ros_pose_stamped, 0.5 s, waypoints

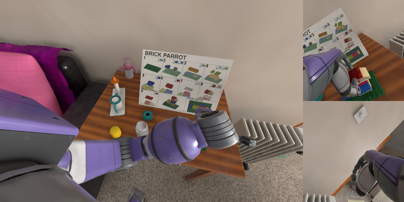R 662 -497 163, 56 -28 -78, 78 -12 61, 0, tips 18 38 106, 19 56 108, 6 43 74, -10 40 66. L 424 -47 116, 3 -10 -99, -97 -24 -1, 17, tips 17 -24 107, 18 -67 108, 6 -45 62, -10 -43 56. Base. Head 29 52. Camera 142 36 554, 54 30 -78, 48 -88 0
right_pose: {position: {x: 0.6620, y: -0.4969, z: 0.1626}, orientation: {x: 0.735, y: 0.590, z: 0.138, w: 0.304}}
right_gripper: {position: 0.0000}
right_thumb: {thumb_x: 0.0179, thumb_y: 0.0378, thumb_z: 0.1065}
right_index: {index_x: 0.0188, index_y: 0.0565, index_z: 0.1076}
right_middle: {middle_x: 0.0064, middle_y: 0.0433, middle_z: 0.0745}
right_ring: {ring_x: -0.0098, ring_y: 0.0400, ring_z: 0.0659}
left_pose: {position: {x: 0.4242, y: -0.0470, z: 0.1162}, orientation: {x: 0.785, y: -0.617, z: 0.041, w: 0.029}}
left_gripper: {position: 0.0168}
left_thumb: {thumb_x: 0.0170, thumb_y: -0.0244, thumb_z: 0.1074}
left_index: {index_x: 0.0176, index_y: -0.0671, index_z: 0.1076}
left_middle: {middle_x: 0.0065, middle_y: -0.0451, middle_z: 0.0625}
left_ring: {ring_x: -0.0103, ring_y: -0.0435, ring_z: 0.0560}
base: {forward: 0.0000, left: 0.0000, turn_left: 0.000}
head: {pan: 0.500, tilt: 0.901}

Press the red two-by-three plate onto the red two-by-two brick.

right_pose: {position: {x: 0.6620, y: -0.4969, z: 0.1621}, orientation: {x: 0.735, y: 0.590, z: 0.138, w: 0.303}}
right_gripper: {position: 0.0008}
right_thumb: {thumb_x: 0.0180, thumb_y: 0.0377, thumb_z: 0.1066}
right_index: {index_x: 0.0187, index_y: 0.0564, index_z: 0.1076}
right_middle: {middle_x: 0.0063, middle_y: 0.0433, middle_z: 0.0747}
right_ring: {ring_x: -0.0098, ring_y: 0.0400, ring_z: 0.0660}
left_pose: {position: {x: 0.4217, y: -0.0443, z: 0.1314}, orientation: {x: 0.786, y: -0.618, z: 0.000, w: -0.002}}
left_gripper: {position: 0.0204}
left_thumb: {thumb_x: 0.0170, thumb_y: -0.0232, thumb_z: 0.1074}
left_index: {index_x: 0.0164, index_y: -0.0712, index_z: 0.1076}
left_middle: {middle_x: 0.0065, middle_y: -0.0438, middle_z: 0.0712}
left_ring: {ring_x: -0.0103, ring_y: -0.0400, ring_z: 0.0637}
base: {forward: 0.0002, left: -0.0001, turn_left: 0.000}
